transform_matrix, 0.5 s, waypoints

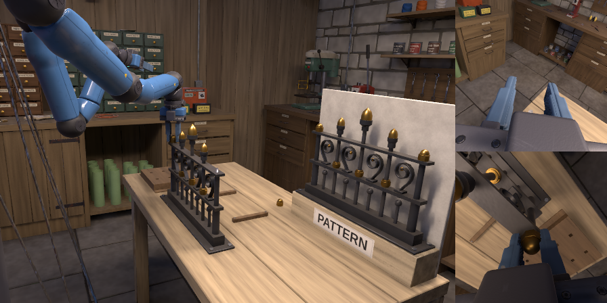R 524 226 263, 0 0 -100, -84 54 0, 25. L 493 496 525, 79 54 -29, 57 -82 0, 40. Base. Camera 76 -1082 573, 45 85 -25, 89 -46 3
right matrix: -0.542 -0.841 0.004 0.524 -0.841 0.542 0.000 0.226 -0.002 -0.003 -1.000 0.263; gripper: 0.025
left matrix: 0.238 0.567 0.788 0.493 0.163 -0.823 0.543 0.496 0.958 0.000 -0.288 0.525; gripper: 0.040
base: 0.000 0.000 0.000

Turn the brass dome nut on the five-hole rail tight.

right matrix: -0.485 -0.875 0.003 0.523 -0.875 0.485 -0.001 0.226 -0.001 -0.003 -1.000 0.262; gripper: 0.036
left matrix: 0.237 0.567 0.789 0.493 0.163 -0.823 0.543 0.496 0.958 0.000 -0.288 0.525
